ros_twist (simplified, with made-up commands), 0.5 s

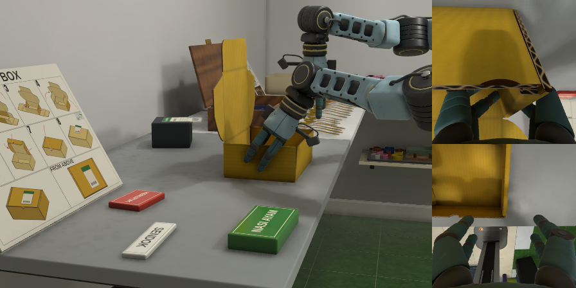R 567 -106 938, 1 -7 -100, 4 -100 7, 97, tips 19 -57 131, 19 56 132, -19 56 132, -19 -57 132. L 663 112 842, 54 3 -84, 0 100 4, 18, tips 18 15 128, 19 -19 127, -19 -13 128, -19 16 129. Base. Camera 372 1392 1139, 28 -94 -19, -96 -29 -1

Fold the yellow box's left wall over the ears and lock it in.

right_twist: {linear: {x: 0.000, y: 0.000, z: 0.000}, angular: {x: 0.00, y: 0.00, z: 0.00}}
right_gripper: {position: 0.098}
right_thumb: {thumb_x: 0.000, thumb_y: 0.000, thumb_z: 0.000}
right_index: {index_x: 0.000, index_y: 0.000, index_z: 0.000}
right_middle: {middle_x: 0.000, middle_y: 0.000, middle_z: 0.000}
right_ring: {ring_x: 0.000, ring_y: 0.000, ring_z: 0.000}
left_twist: {linear: {x: -0.002, y: -0.003, z: -0.012}, angular: {x: 0.10, y: -0.14, z: -0.02}}
left_gripper: {position: 0.009}
left_thumb: {thumb_x: 0.000, thumb_y: 0.027, thumb_z: 0.010}
left_index: {index_x: 0.000, index_y: -0.041, index_z: 0.016}
left_middle: {middle_x: 0.000, middle_y: -0.042, middle_z: 0.026}
left_ring: {ring_x: 0.000, ring_y: 0.050, ring_z: 0.031}
cmd_vel: {linear: {x: 0.000, y: 0.000}, angular: {z: 0.000}}
